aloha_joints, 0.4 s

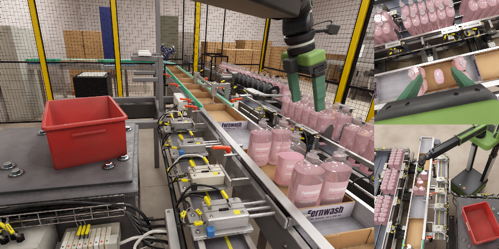R joints 5 329 -14 -74 42, 960 -143 273, 25 -26 -93, -71 -71 0, 85. Torso joints 912. Camera 265 -194 425, 78 51 -36, 55 -83 3
[0.092, 0.329, -0.244, -1.292, 0.729, 0.77, 0.912]

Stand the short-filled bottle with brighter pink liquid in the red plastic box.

[0.092, 0.329, -0.243, -1.293, 0.728, 0.77, 0.865]
